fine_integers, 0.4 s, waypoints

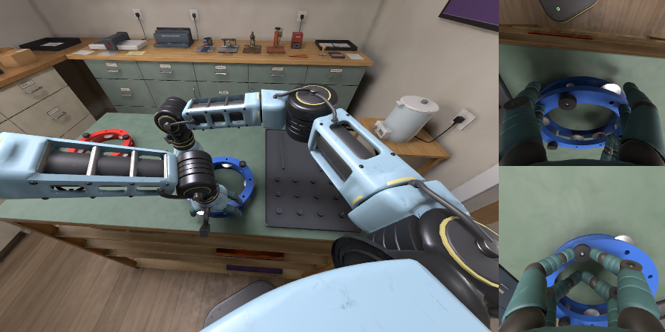R 511 -29 55, 1 0 -100, 50 -87 0, 17, tips 19 -16 130, 19 17 131, -19 5 127, -19 -5 127. L 368 -50 47, 20 -9 -98, 43 90 0, 112, tips 19 66 131, 19 -66 131, -19 -66 131, -19 66 131. Base. Head -26 49. Camera 121 -34 495, 59 -29 -76, -44 -90 0
51134,-2904,5534,30327,8064,82,1658,1855,-1561,13045,1857,1717,13051,-1857,487,12698,-1857,-548,12715,36800,-4985,4734,6503,28536,-689,11170,1857,6609,13105,1857,-6611,13103,-1857,-6568,13115,-1857,6600,13136,0,0,0,-4598,8561

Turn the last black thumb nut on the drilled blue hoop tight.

50901,-1974,5475,31356,-523,34,160,1865,512,12074,1857,-1334,11452,-1857,-1409,11500,-1857,1388,11523,36843,-4843,3690,6544,28712,-637,11170,1857,6609,13105,1857,-6611,13103,-1857,-5176,13524,-1857,5084,13579,-1,1,-1,-4588,8557
